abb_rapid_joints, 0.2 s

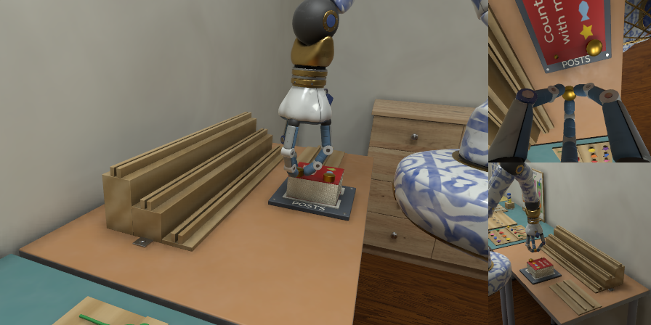R joints 30 30 54 129 -41 39 -83, 398 97 96, 1 1 -100, -72 70 -1, 17, tips 0 -17 146, 13 8 145, -15 8 146. Torso joints 499. Base. Camera 277 701 301, 34 -89 -31, -93 -37 5
MoveAbsJ [30.5,30.5,54.2,128.7,-40.7,39.0,-82.9], vmax, fine, tool0;
g_MoveTo 17.2;
Set_thumb [0.0,-16.8,145.6];
Set_index [13.4,8.2,145.4];
Set_middle [-15.2,8.3,145.7];
Set_torso [498.7];
Set_base [0.0,0.0,0.0];

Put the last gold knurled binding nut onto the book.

MoveAbsJ [39.1,32.6,58.3,129.2,-45.1,40.7,-102.1], vmax, fine, tool0;
g_MoveTo 2.7;
Set_thumb [0.0,-6.4,140.3];
Set_index [0.4,0.0,137.4];
Set_middle [-0.8,-0.6,137.6];
Set_base [0.0,-0.2,0.0];
